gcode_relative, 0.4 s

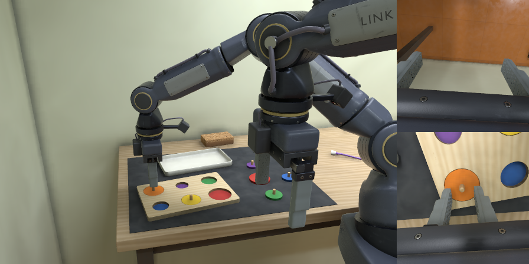R 532 -471 849, 0 0 -100, 0 100 0, 30. L 371 -72 1012, 0 0 -100, 0 100 0, 110. Camera 572 325 1273, -19 -92 -35, -98 21 -1

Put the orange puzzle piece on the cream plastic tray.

T1 G91 G1 X0.1 Y-0.4 Z-17.2
